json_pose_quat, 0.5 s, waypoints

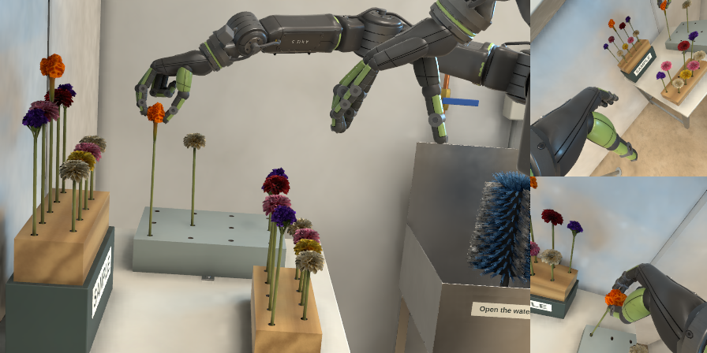R 755 -294 309, 32 16 -93, 90 -35 25, 25, tips 15 25 125, 23 66 126, 7 65 125, -10 41 61, -21 40 56. L 532 336 426, 0 0 -100, -87 50 0, 96, tips 15 12 123, 21 -106 124, 4 -106 125, -13 -107 122, -28 -104 102. Base. Camera 906 1318 631, -21 -94 -26, -98 20 8
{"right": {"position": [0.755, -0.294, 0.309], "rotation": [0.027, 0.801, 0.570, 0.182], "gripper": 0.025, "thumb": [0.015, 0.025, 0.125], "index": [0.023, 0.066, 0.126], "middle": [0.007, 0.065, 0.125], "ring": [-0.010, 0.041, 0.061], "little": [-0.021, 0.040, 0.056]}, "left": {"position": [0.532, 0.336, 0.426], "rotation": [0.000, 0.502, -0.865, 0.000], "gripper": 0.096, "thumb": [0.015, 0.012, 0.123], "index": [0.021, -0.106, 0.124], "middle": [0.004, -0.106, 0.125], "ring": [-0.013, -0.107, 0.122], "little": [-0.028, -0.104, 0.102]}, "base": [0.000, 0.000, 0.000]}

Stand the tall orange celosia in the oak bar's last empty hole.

{"right": {"position": [0.751, -0.288, 0.380], "rotation": [0.027, 0.800, 0.570, 0.182], "gripper": 0.021, "thumb": [0.015, 0.028, 0.125], "index": [0.024, 0.065, 0.125], "middle": [0.007, 0.064, 0.125], "ring": [-0.010, 0.041, 0.062], "little": [-0.021, 0.039, 0.056]}}
